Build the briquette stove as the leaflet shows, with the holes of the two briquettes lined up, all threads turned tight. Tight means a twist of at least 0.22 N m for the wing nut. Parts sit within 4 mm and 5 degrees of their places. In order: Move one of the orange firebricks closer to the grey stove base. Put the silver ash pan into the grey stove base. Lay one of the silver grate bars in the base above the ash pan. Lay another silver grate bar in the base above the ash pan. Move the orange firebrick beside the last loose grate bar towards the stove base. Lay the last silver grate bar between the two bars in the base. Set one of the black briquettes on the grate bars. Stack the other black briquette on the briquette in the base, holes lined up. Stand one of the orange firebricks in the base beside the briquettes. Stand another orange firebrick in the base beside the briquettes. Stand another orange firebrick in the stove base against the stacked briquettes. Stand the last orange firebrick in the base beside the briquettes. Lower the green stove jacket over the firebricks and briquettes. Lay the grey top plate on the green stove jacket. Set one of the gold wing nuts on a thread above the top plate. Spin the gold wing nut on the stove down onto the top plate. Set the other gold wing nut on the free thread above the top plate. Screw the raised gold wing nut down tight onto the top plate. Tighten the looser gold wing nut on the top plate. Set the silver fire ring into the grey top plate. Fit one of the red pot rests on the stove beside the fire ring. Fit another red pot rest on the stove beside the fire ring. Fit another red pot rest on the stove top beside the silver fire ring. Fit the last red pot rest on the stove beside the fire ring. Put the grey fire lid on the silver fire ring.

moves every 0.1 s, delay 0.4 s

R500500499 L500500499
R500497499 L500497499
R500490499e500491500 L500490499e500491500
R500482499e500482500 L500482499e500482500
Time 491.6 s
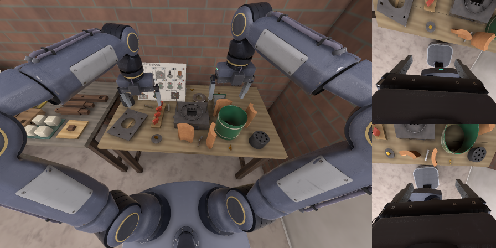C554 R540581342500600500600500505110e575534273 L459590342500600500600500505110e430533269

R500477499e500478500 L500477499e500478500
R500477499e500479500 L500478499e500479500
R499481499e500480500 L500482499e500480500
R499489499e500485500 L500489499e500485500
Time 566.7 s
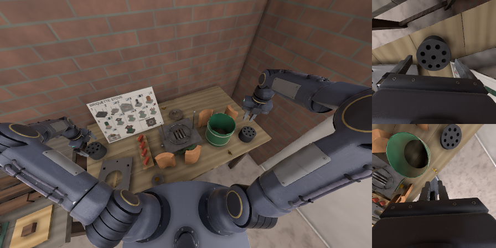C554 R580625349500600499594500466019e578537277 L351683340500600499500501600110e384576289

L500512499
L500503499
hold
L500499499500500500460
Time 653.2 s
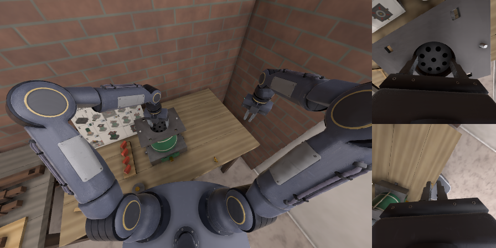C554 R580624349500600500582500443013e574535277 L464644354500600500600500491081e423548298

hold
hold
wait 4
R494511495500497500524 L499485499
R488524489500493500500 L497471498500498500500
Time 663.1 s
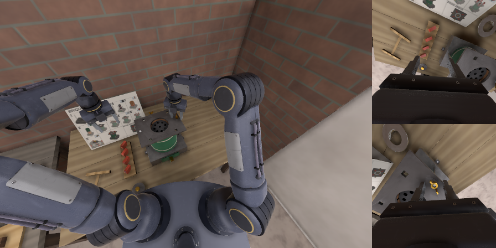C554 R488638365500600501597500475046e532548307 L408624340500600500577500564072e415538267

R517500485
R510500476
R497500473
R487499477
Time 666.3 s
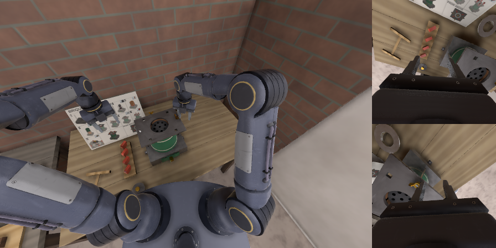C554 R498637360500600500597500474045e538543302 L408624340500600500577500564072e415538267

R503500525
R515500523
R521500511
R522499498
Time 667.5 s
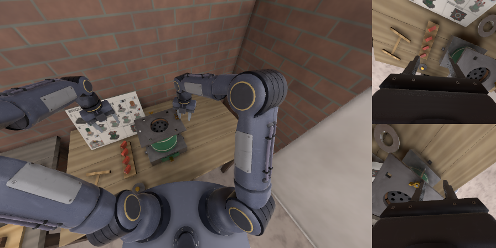C554 R498637360500600500597500474045e539543302 L408624340500600500577500564072e415538267

R503488499501499500500
R506479502501496500492
R512487514503488500500
R517504527506479499500
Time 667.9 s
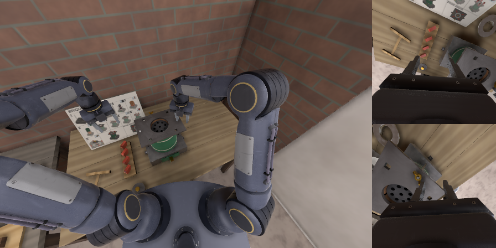C554 R496637357500600500597500474046e538543302 L408624340500600500577500564072e415538267

R520524534506478499500
R520538535506481500500
R521544536506481501500
R521545536506481501500
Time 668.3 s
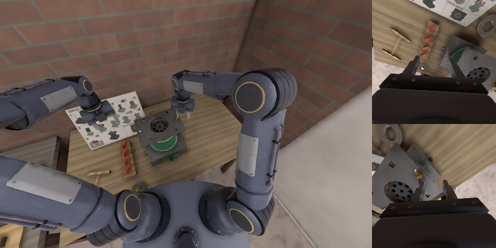C554 R499631360500600502599500483046e541542301 L408624340500600500577500564072e415538267

R519546536505482501500
R517545537505482502500
R511543539506481502500
R504543542506481502500
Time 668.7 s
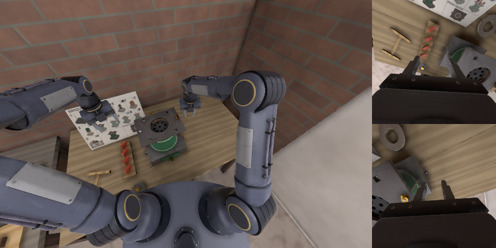C554 R509648378498599512598500518038e545552314 L408624340500600500577500564072e415538267

R495540544505482503500
R490538544505482503500
R490530535504485503500
R492522525503490502500
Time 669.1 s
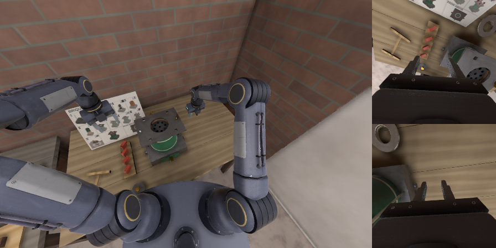C554 R515668395492598518589500545038e549569328 L408624340500600500577500564072e415538267

R496511513502495501500
R498502504501498501500
R500499500
hold
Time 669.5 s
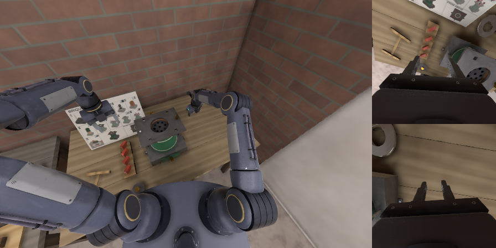C554 R512682410484597520577500564038e549587336 L408624340500600500577500564072e415538266

hold
hold
hold
R499498499
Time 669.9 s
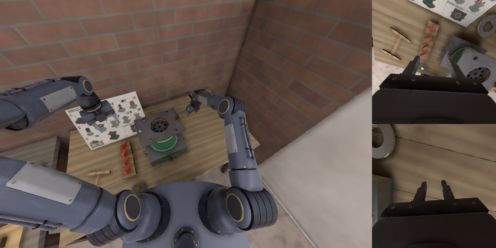C554 R511685414481596520574500568038e549593338 L408624340500600500577500564072e415538267

hold
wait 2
B501499503
B504494510
B508487522
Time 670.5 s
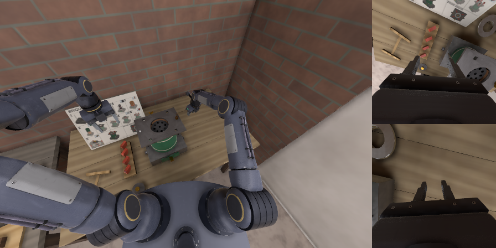C554 R511685414481596520574500568038e549593338 L408624340500600500577500564072e415538267

B512481534
B515476543
B519470553
B523466561
B526462569
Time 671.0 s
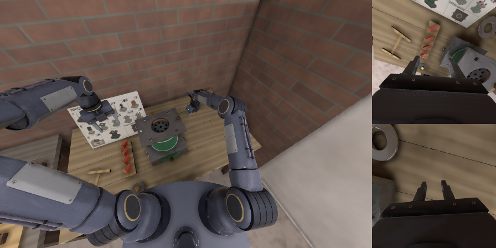C554 R511685414481596520574500568038e548593339 L408624340500600500577500564072e415538266

B527461572
B528459575
B530457579
B530457578
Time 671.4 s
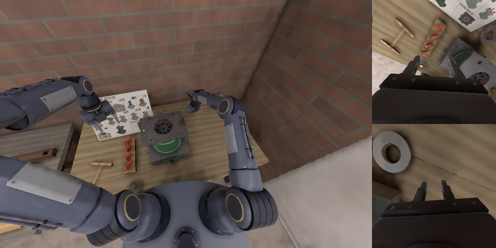C554 R510685414481596520574500568038e548593341 L408624340500600500577500564072e416538266

B529459575
B526462570
B524464565
B521468557
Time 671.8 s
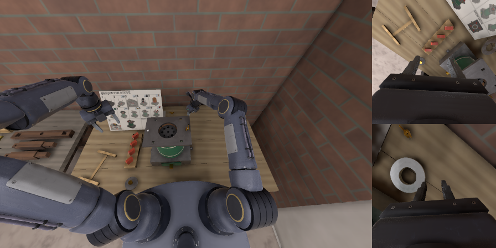C554 R511685414481596520574500568038e549593338 L408624340500600500577500564072e415538267

B518473549
B514479538
B510485528
B505491517
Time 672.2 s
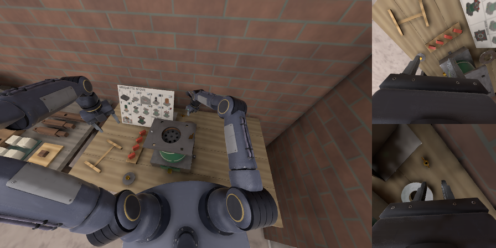C554 R510685414481596520574500568038e548593340 L408624340500600500577500564072e416538266

hold
hold
hold
hold
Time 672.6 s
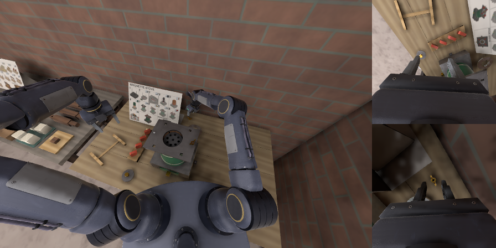C554 R510685414481596520574500568038e548593338 L408624339500600500577500564072e415538266

hold
hold
R502511499 L487499495500492500500
R503521498500501500500 L472499491500484500500
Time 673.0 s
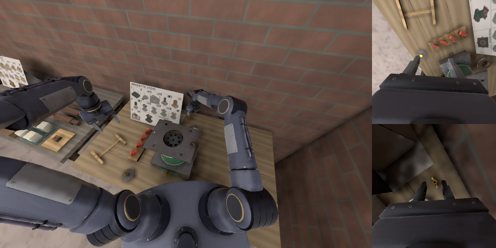C554 R511685414481596520574500568038e549593338 L408624340500600500577500564072e415538267

R502517498 L459500487500476500500
L451500484500471500500
L456499485500474500500
L468499489500481501500
L482500493500489501500
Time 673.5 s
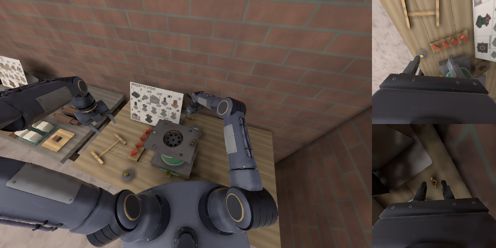C554 R511691414482596520574500567038e549597339 L400624337500600500565500576072e414538265

hold
hold
hold
hold
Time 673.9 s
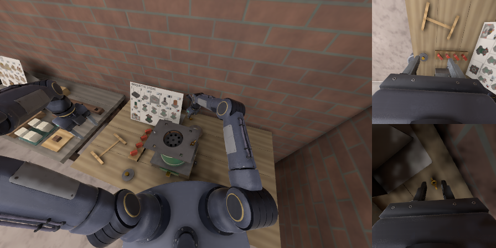C554 R511691414482596520574500567038e549597339 L384624333500600500537500593072e413538265

hold
L501499499
hold
L501499499
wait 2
R500509499
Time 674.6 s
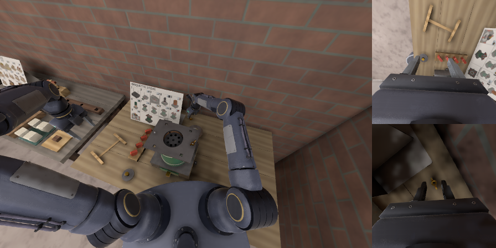C554 R511691414482596520574500567038e549596339 L382624332500600500535500594072e413538265

R500519499500499500500
R500524499
R499521499501499500500
R500513499
R501504500
hold
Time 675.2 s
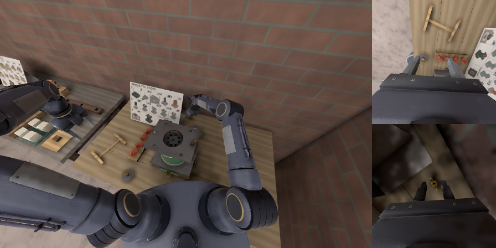C554 R511697414482596520574500568038e548602340 L382624332500600500535500594072e413538265

R500499499500500501462
hold
R501499499500500500500
hold
